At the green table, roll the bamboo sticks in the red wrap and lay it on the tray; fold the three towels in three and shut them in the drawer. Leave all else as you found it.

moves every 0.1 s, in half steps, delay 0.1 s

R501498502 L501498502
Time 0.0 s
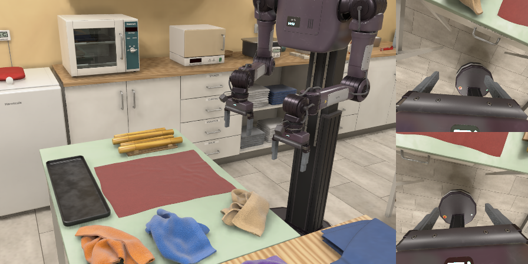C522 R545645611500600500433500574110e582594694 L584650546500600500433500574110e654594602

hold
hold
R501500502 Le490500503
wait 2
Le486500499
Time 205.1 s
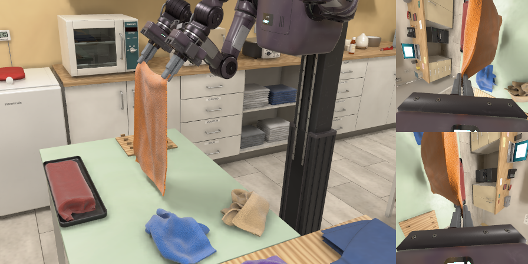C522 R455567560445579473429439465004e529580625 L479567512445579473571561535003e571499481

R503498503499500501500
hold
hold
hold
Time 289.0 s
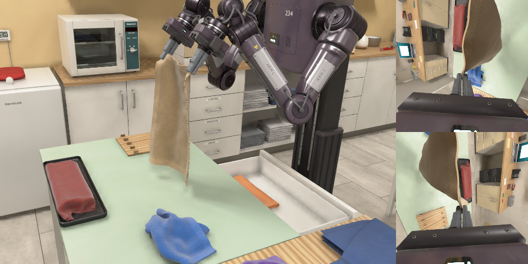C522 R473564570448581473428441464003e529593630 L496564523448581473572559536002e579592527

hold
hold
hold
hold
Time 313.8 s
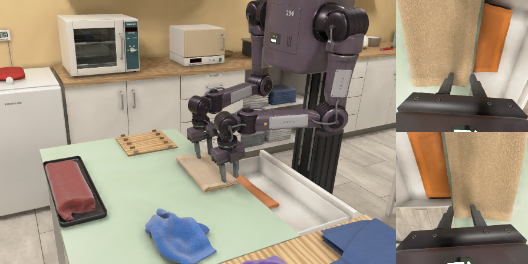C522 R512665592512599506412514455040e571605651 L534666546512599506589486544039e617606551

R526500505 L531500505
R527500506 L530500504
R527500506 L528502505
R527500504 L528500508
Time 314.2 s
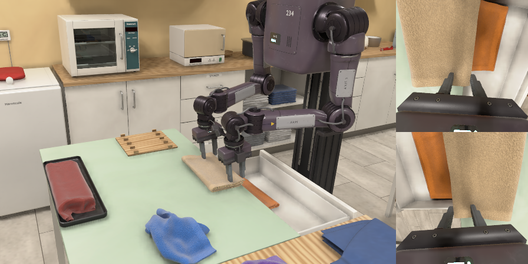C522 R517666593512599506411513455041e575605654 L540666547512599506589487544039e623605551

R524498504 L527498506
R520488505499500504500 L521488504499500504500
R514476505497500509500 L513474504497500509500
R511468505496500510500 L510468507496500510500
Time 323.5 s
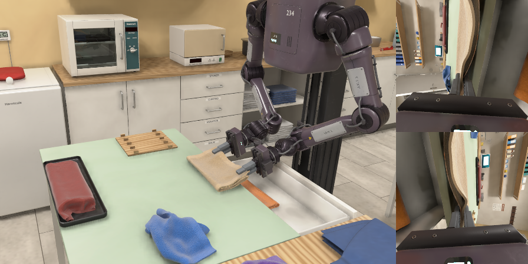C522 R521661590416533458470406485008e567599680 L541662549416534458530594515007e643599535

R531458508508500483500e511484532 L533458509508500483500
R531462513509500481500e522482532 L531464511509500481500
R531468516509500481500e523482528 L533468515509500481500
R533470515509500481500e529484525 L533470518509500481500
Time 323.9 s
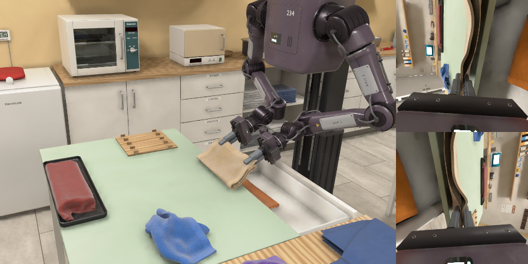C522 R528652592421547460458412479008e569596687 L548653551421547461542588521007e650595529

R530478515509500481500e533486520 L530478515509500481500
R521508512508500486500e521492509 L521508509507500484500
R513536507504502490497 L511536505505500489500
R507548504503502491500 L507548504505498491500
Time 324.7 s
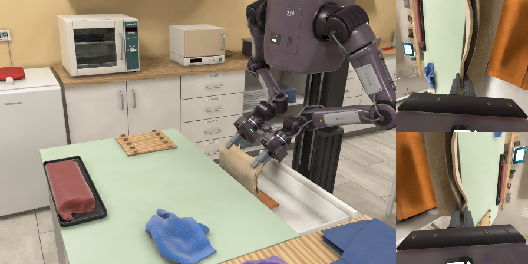C522 R535660596431564466443423472007e575594690 L555660555431564465557577529007e653594529

R493536496 L493536496
R493536496 L491536497
R491532497 L491532497e483508500
R496518499 L496518499
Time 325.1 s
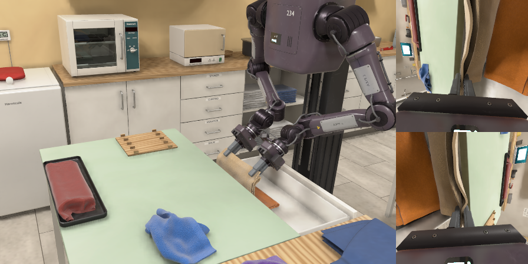C522 R533668595431564466443423471008e574596686 L553668554431564466557577529007e650595531

hold
hold
hold
R511516505503500494500 L511516505501500496500
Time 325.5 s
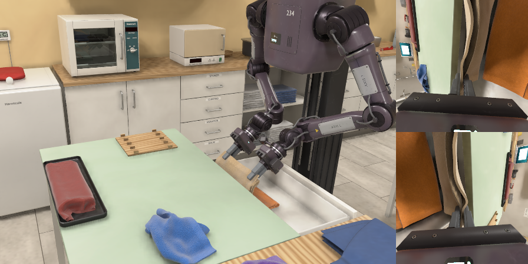C522 R532670594431564466443423471008e574596686 L552670553431564466557577529007e649596530

R520532511504500490500 L523532511504500490500
R531536516507500487500 L531536516507500487500
R540534522508500483500 L539536520508500483500
R544534520509500481500 L544534523509500481500
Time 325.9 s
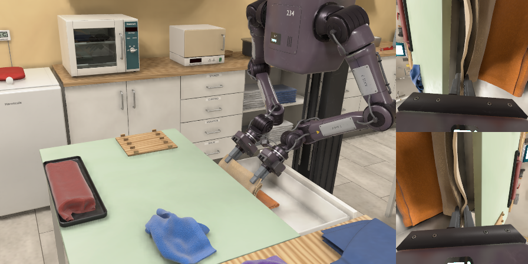C522 R536676596435569468439427469008e575596686 L556676555435569467561573531007e649596531

R541534520509500481500 L543534522509500481500
R537532519509500481500 L536532518509500481500
R529530516509500481500 L530530515509500481500
R524530512508500483500 L526530514509500481500
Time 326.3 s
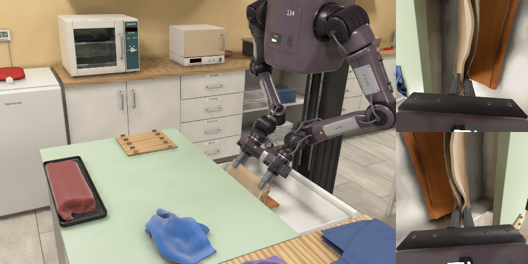C522 R545683601445579473429439465008e577595687 L565683560445579472570562535007e651595532

R524530512508500483500 L524530512508500483500
R526528514508500483500 L526528514508500483500
R524526512508500483500 L526526514510500484500
R517516508 L516516507507500490500
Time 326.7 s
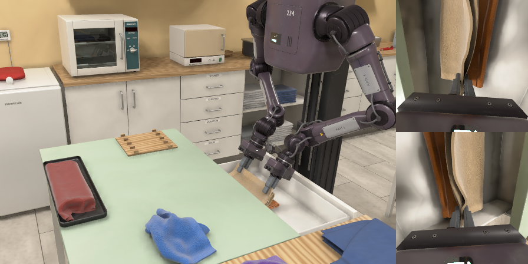C522 R550690604455587478422450461008e578595687 L571690563456587477577550539007e652595533

hold
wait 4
R500500500 L499500501
hold
hold
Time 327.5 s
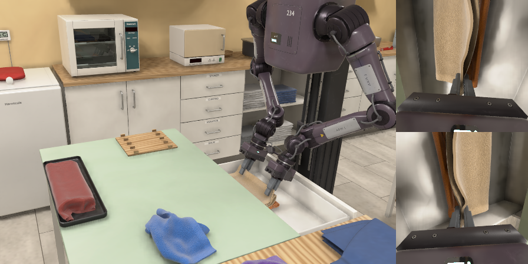C522 R552692605459589480420454460008e578595687 L572692564459589480579546540007e652595533

R500500500
hold
R500500500500500500532 L501500501500500500533
hold
R501500501501500499500
L501498501500500497500
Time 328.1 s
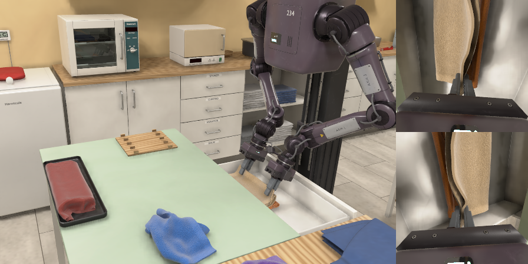C522 R552692604459589480421454460008e578595686 L572692564459589480579546540007e652595533

R500498500500500497500
R500498500500500497500 L500498500501500499500
R503498503503500497500 L501500501503500497500
R511498505507500490500 L511500505505500489500
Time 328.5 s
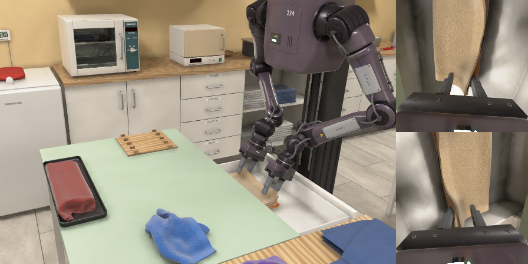C522 R552692605460590480420455460040e578595687 L573692564460589480580545540040e652595533

R520498508509500481500 L520498511509500481500
R524500512511500477500e493496510 L523498511511500477500
R524498512511500477500 L524498509511500477500
R521496512509500479500 L523496511509500479500
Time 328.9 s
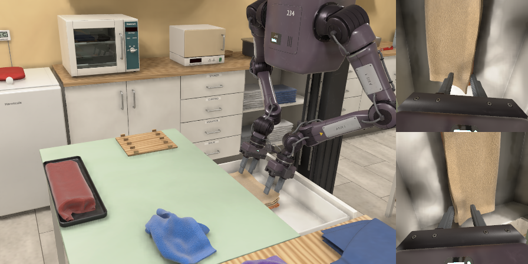C522 R556692606471595486415468458040e577594688 L576692566471595486585532543040e653594532

R521496512509500479500 L524494512511500480500
R524494512511500480500 L523494514511500480500
R523490511509500481500 L520492511509500481500
R511470505505500489500 L509470505505500489500
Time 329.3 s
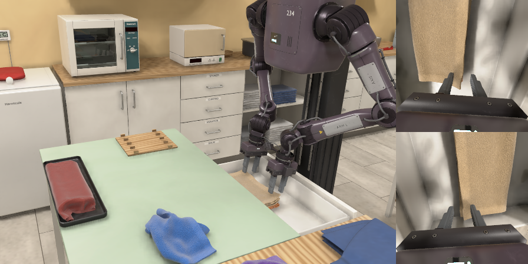C522 R561691609487599494412485456040e579593689 L581691568487599493588515544040e655593533

R499450499 L500448500
R494440497 L497440497501500499500
R491438495 L491438495500500500500
R473432485499500504500 L471432486499500504500
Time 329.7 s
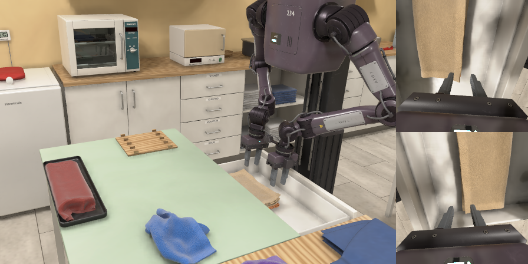C522 R562681609492600496411491455040e577592692 L582681568492600496589509545040e657591531

R451426476496500507500 L451426476496500510500
R441422472496500510500 L441422472495500509500
R446428473496500510500 L444428472495500509500
R466456484 L466456484
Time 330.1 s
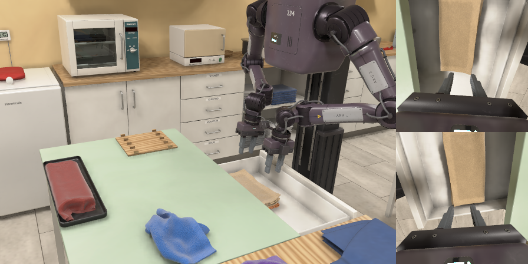C522 R553665605487599494412485455040e565592693 L573665564487599494588515544040e652591521

R490486496
hold
hold
hold
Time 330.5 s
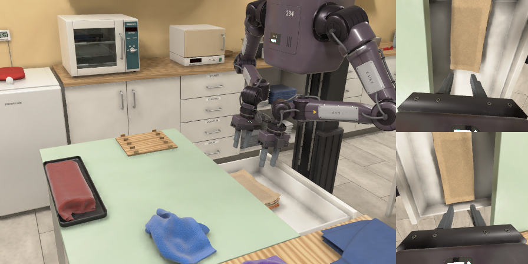C522 R548659603485599492412483456040e559592692 L569660562485599492588517544040e649591518

hold
L500498500 B501503502
B502513507
B503527514
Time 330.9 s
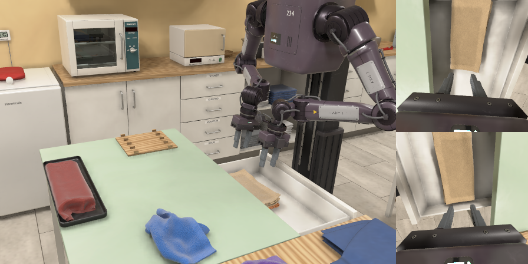C522 R548660602485599492412483455040e559592692 L569660561485598492588517544040e649591517

B504540521
B505549526
B505553528
B505553529
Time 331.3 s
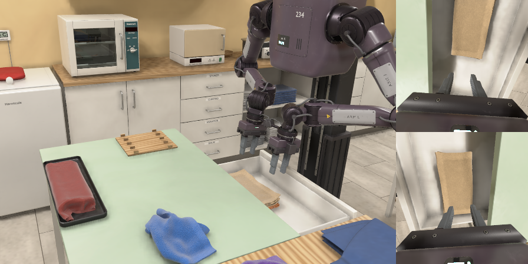C522 R554660584485599491415483450040e559592674 L577660544485599491585517549040e661591506

B505549527
B504541522
B503530516
B502517510
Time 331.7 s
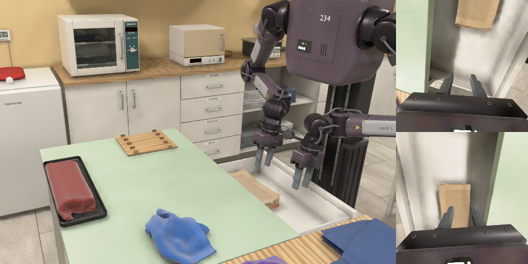C522 R565659559486599491419483444040e563592650 L591660521486599491581517556040e676591489

hold
hold
R498500504
hold
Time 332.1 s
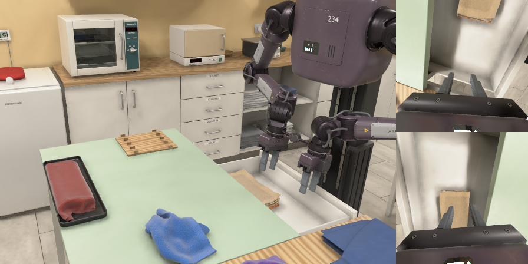C522 R567659555486599490420483442040e564592645 L593660517486598490580517558040e679591486

hold
hold
hold
hold
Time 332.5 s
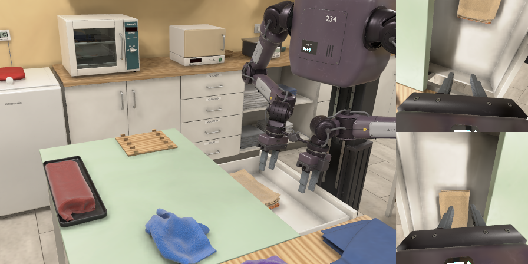C522 R567659554486599490420483442040e563592645 L593660517486598490580517558040e680591487

hold
R476480481500504500500 L476480478500504500500
R450460457500510500500 L452460453500510500500
R440452448500512500500 L446454443500512500500
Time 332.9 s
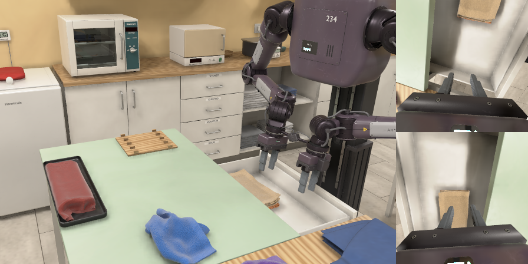C522 R565658553486599490420483443040e564593644 L591658516486598490581517557040e680592489

R440454450500512500500 L448454441500510500500
R441456452500510500500 L448454444500510500500
R441458452500510500500 L445456447498510501500
R434468450500508500500 L436468446498506501500
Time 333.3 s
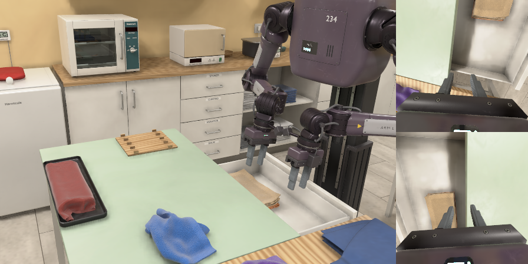C522 R551648541485599492415483450040e563598633 L579648503485599492585517550040e677597503

R427484447 L429484446500502500500
R425490447500502500500 L426490448502502499500
R423490448500504500500 L426490448
R423490448 L426490448
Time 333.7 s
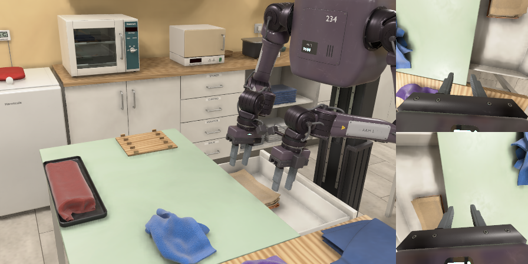C522 R536643530486599493413484454040e564603618 L564643491485599493587516547040e659604509

R426490448500502500500 L426490448499502498500
R426490448 L424490450
R424490450499502498500 L425490451
R424490450499504498500 L427490450500500500500
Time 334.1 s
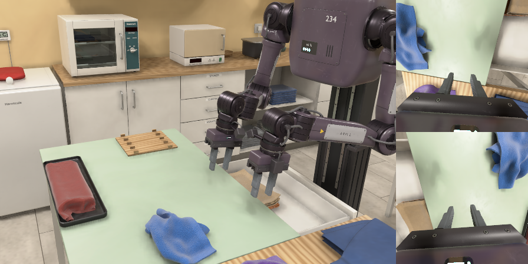C522 R518641518486599494412485455040e562604601 L547642479487599493588515546040e639605507

R426490448 L427490450
R425490447498502501500 L426488448500502500500
R424490450498504501500 L426488448
R424488450500504500500 L427490450
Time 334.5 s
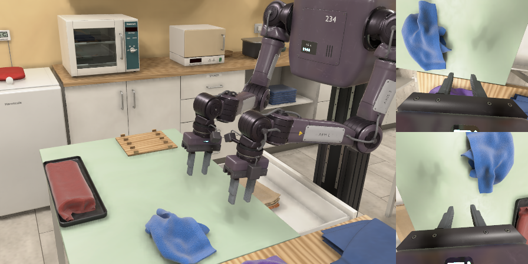C522 R501640506488599493411486457040e556600584 L530640467487599494588514545040e620601502

R429488453 L432490454500502500500
R458492471 L459492473
L490494493498500501500
R504496505
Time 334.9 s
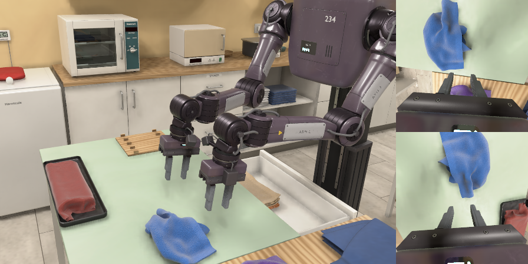C522 R487638496488599494410487459040e549592570 L515638458488599495589513544040e606594497

L505496504
hold
hold
L499500498
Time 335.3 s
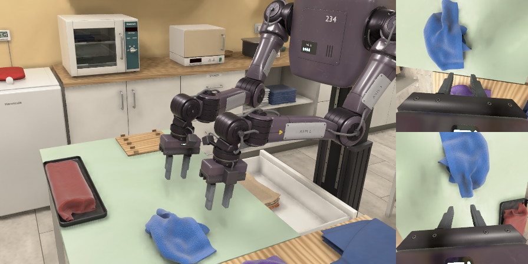C522 R487638497487599494410486459040e549592571 L516638458487599494589514544040e606594497

R501500502 L502500499
hold
R502498503
hold
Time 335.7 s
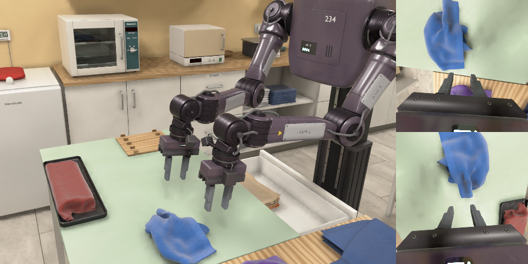C522 R487638496488599494410486459040e549592571 L516639458488599494589514544040e606594497

hold
R501502502 L501502502
R501516502e498510487 L501514502e492512499
R501532502e499528488 L501532502e492530499
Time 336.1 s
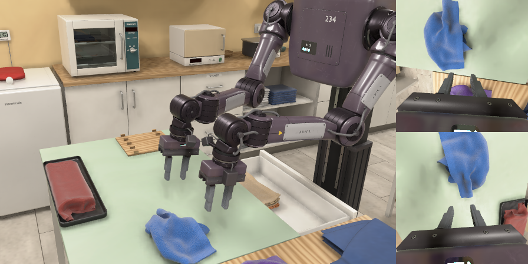C522 R487639496488599494410486459040e549592571 L516639458488599494589514544040e606594497

R503544500e498538491 L501546502e492538499
R501548502e500538493 L502550499e494538499
R501546502e501538494 L501546502e494538499
R501540502e498536494 L504538502e496536498
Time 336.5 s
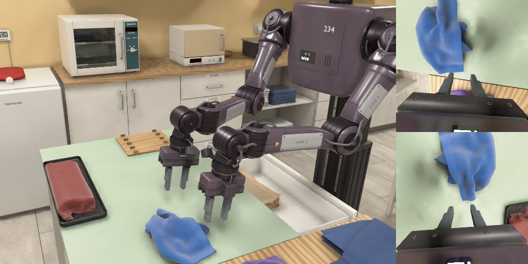C522 R487648496488599494410486459040e549600570 L516649457487599494589514544040e605602497

R502532503e496534495 L502532503e495534496
R502520503e495532496 L503520500e494532495
R501506502
L501498502
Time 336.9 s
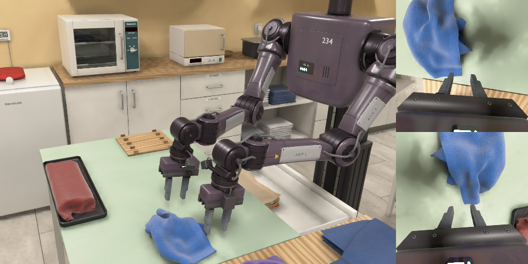C522 R487656497488599494410486459040e549608570 L516656458488599494589514544040e606611497

hold
hold
hold
R494508495502492496496 L495510494502496496500
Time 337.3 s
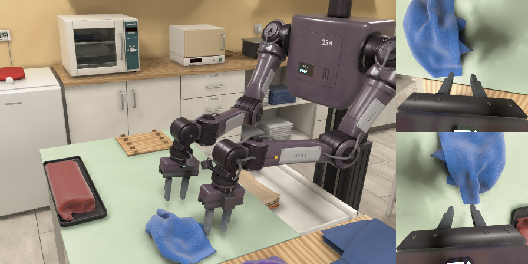C522 R487656496487599494410486459040e549609570 L516656458488599494589514544040e606611497

R487518490507484492500 L486522485504494492500
R483520488507480490500 L481528482506494491500
R484520489506480491500 L484526485506494491500
R492520493 L492522493504496495500
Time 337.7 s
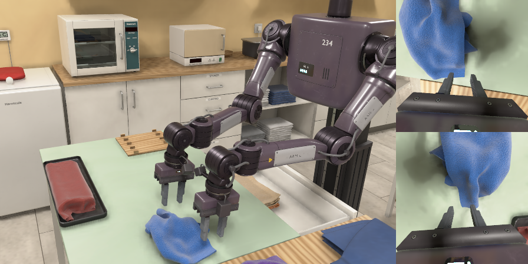C522 R484659494493600497414493449040e546604565 L513660455493600496588508547040e600607495

R500522500500496500500 L501518502
R505522504 L505518504
R504522502 L504520502
R501524502 L502522499
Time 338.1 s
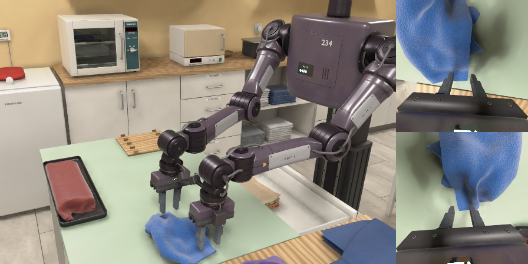C522 R483665493495600498417495444036e545602562 L512665454495600498587505549040e597604494

R498522501 L500518500
R502514503 L501510502
hold
hold
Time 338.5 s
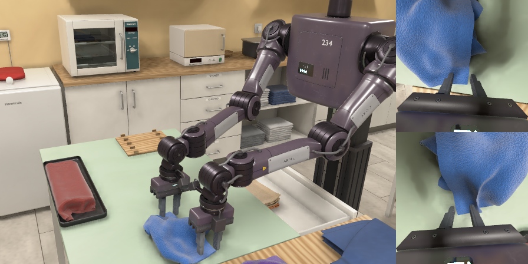C522 R483669493495600497417495445036e545601561 L511669453495600498587506549040e596603493

hold
R502502503502500499497 L504502502500500497497
hold
L502502503500500500500
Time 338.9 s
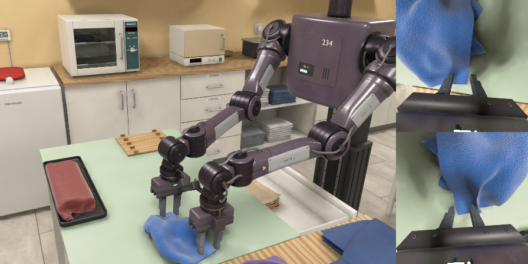C522 R483669493495600497417495445036e545601561 L512669454495600497587505549040e596603493

hold
L504502502500500500497
R502502506500500500497
L504502502502500499497
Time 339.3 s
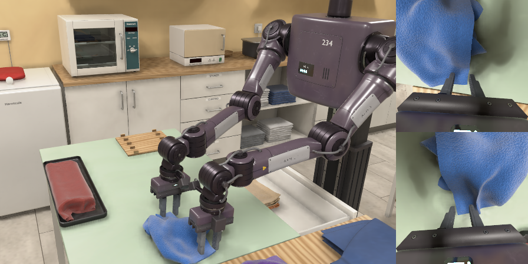C522 R482669493495600497417494445030e545601561 L511669454495600497587506549034e596603493

R504502505502500499497
L504502502502500499497
R504502505502500499497
L504502502499500498497
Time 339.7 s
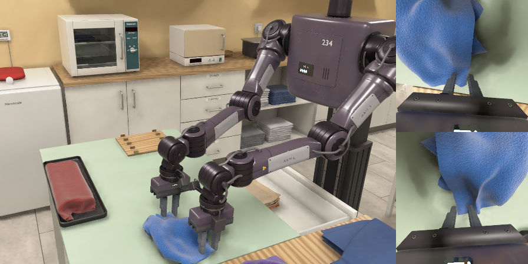C522 R482669493495600497417494445024e545601561 L511669453495600498587506549028e596603493

R504504505500500500497
L505502504500500500497
R504502505502500499497
L506502501502500499497
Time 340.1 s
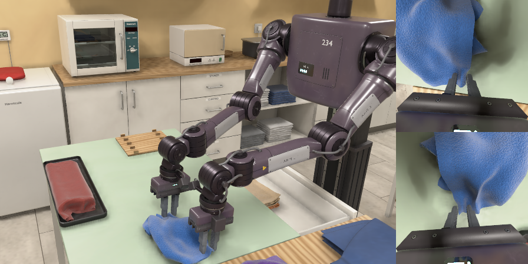C522 R482669493495600497417494445019e545601562 L511669454495600497587506549023e596603493

R504504505502500499497
L504502502500498497497
R504504505502500499497
L504502502500500500497
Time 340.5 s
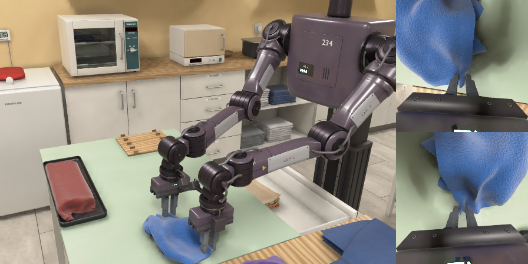C522 R482669493495600497417494445013e545601561 L511669454495600498587505550017e596603493

R504504505500500500497
L504502502500500500497
R505504506502500499497
L504502502502500499497
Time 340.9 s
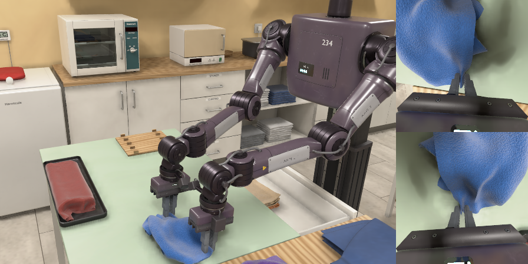C522 R482669493495600497417494445006e545601561 L511669453495600497587506549011e596603493

R504504505502500499497
L505502504499500498497
hold
hold
